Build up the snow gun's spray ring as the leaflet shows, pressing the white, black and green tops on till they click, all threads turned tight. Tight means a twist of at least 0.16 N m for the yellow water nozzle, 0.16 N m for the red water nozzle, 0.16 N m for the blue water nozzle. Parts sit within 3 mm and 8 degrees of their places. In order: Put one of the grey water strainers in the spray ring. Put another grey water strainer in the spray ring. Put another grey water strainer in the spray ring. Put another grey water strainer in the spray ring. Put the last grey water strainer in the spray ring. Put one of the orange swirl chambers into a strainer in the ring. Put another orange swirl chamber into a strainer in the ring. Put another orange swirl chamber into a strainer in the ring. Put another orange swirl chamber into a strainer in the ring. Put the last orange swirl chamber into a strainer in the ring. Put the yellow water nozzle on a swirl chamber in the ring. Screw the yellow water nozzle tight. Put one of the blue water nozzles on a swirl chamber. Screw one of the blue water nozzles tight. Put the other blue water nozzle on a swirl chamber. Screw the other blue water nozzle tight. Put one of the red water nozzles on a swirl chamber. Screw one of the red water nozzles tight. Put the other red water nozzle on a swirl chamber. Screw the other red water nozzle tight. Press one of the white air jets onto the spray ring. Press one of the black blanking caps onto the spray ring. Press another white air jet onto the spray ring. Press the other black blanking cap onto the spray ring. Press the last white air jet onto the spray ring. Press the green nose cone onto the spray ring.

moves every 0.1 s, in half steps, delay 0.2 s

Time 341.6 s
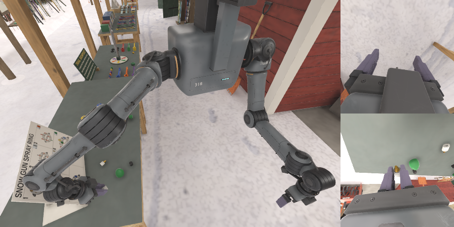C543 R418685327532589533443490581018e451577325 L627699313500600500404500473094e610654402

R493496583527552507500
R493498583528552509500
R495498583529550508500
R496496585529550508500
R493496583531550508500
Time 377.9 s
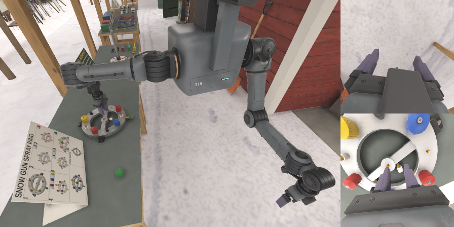C543 R381690460500600500531501595036e399582400 L627698313500600500404500473094e610654402

R514514498499488498500
hold
R500502500
R500500500500500500500
R500500500
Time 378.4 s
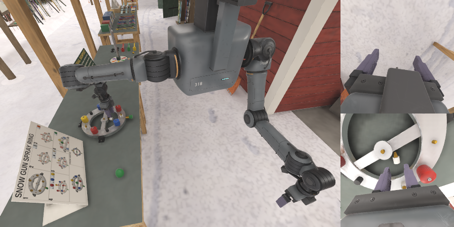C543 R389694458500600500515500599036e399582398 L627698313500600500404500473094e610654402

R500502500
R500514500
R498526501500502500500
R498532501
R500534500
R502534499
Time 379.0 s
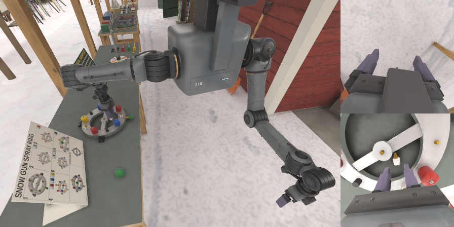C543 R389697458500600500516500599036e399583399 L627698313500600500404500473094e610654402

R500532500
R500526500
R500518500
R499510498
hold
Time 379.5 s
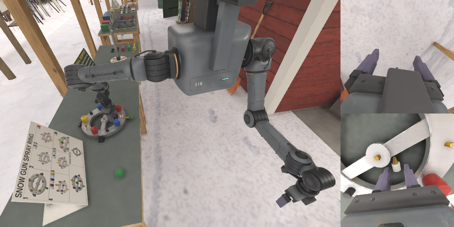C543 R389706458500600500516500599036e400586404 L627698313500600500404500473094e610654402

hold
hold
R500500500500500500478
hold
hold
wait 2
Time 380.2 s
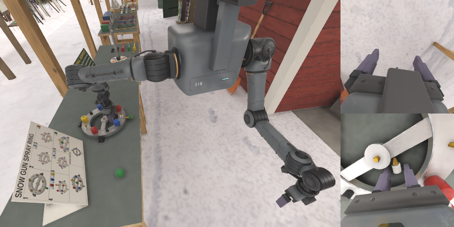C543 R389707458500600500516500599029e400586405 L627698313500600500404500473094e610654402

hold
R500486500
R500460500500500500494
R501434496500498500500
R506414486500494500500
